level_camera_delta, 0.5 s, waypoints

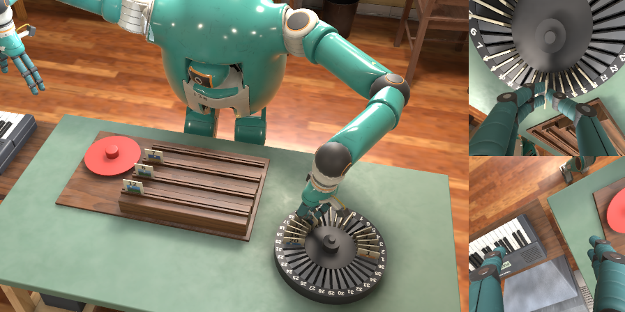R -587 846 1141, 0 100 0, 80 0 -60, 126, tips 0 -75 146, 12 74 147, -12 74 147. L 187 958 757, -6 98 19, -83 6 -56, 0, tips 0 5 145, 12 -8 146, -12 -8 146. Base. Camera 1039, 0 71 70, 100 0 0

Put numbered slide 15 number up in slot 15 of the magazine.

R500500500i500500500m500500500 L494511508481500489500t500470479i500527485m500525485 B500500500
